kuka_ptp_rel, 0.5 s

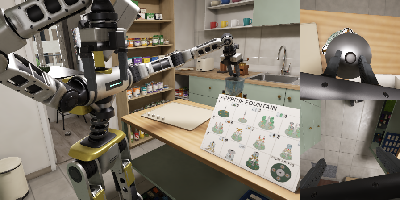R joints 159 54 -120 99 -49 113 -138, 330 -289 462, 0 0 -100, 0 100 0, 110. L joints 107 58 -85 51 -112 95 46, 525 585 338, 21 32 -92, 84 -54 1, 38. Torso joints 482. Base. Camera 658 -674 555, -47 84 -29, 88 48 -5

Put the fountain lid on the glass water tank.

R: PTP_REL {A1 0.01, A2 -0.05, A3 0.02, A4 0.01, A5 0.04, A6 0.00, A7 0.05}
L: PTP_REL {A1 5.32, A2 -1.51, A3 0.98, A4 2.41, A5 -0.90, A6 7.11, A7 1.62}
